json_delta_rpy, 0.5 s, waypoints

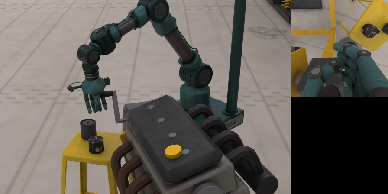R 601 -44 969, -10 3 -99, -41 -91 1, 0, tips 0 2 140, 35 -5 141, 12 3 147, -12 3 147, -35 -7 141. Camera 1616 1356 1803, -62 -67 -41, -73 68 0

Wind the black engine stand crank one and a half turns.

{"arm": {"position": {"x": -22.8, "y": -46.5, "z": -117.8}, "rotation": {"roll": 0.6, "pitch": -0.1, "yaw": -0.3}, "thumb": {"thumb_x": 0.0, "thumb_y": 10.4, "thumb_z": -6.0}, "index": {"index_x": 0.0, "index_y": 3.5, "index_z": 2.1}, "middle": {"middle_x": 0.0, "middle_y": -8.7, "middle_z": -3.9}, "ring": {"ring_x": 0.0, "ring_y": -9.7, "ring_z": -3.8}, "little": {"little_x": 0.0, "little_y": 3.9, "little_z": 1.9}}}
